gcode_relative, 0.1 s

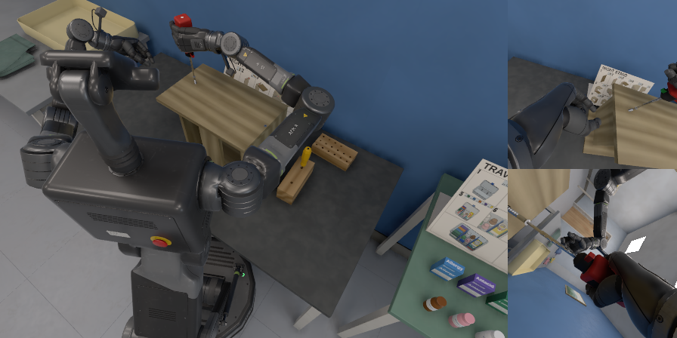R 569 73 520, 81 59 -3, -59 80 -6, 0, tips 17 39 120, 21 56 124, 5 41 117, -12 47 119, -27 70 109. L 551 214 402, -25 -77 -59, -96 13 25, 5, tips 15 -33 125, 16 -62 126, 7 -44 74, -9 -40 66, -22 -39 59. Base. Camera -297 -298 1050, 56 8 -83, 15 -99 0

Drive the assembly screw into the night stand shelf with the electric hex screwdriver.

T1 G91 G1 X1.1 Y-0.8 Z-1.1
T2 G91 G1 X0.0 Y0.0 Z0.0 A0.0 B0.0 C0.0 S5.4
